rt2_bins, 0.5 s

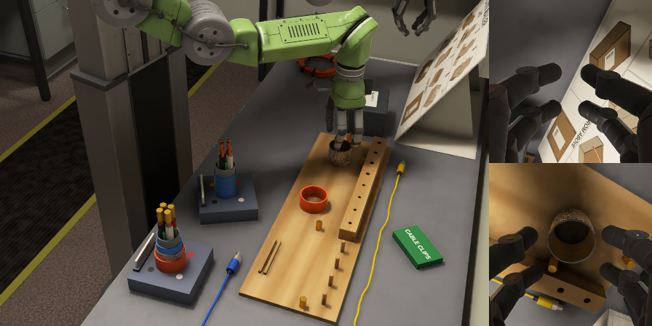R 374 147 885, 0 0 -100, -66 75 0, 52, tips 19 -34 147, 18 34 147, -18 34 147, -18 -34 147. L 354 574 978, 0 0 -100, 82 58 0, 15, tips 18 16 147, 18 -15 147, -18 -15 147, -18 15 147. Base. Camera 794 -866 1626, -45 66 -61, 83 56 0

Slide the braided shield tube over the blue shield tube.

0 127 129 115 128 128 128 149 128 128 128 128 128 128 128 128 128 128 128 128 128 128 128 128 128 128 224 128 128 128 128 128 128 128 128 128 128 128 128 128 128 128
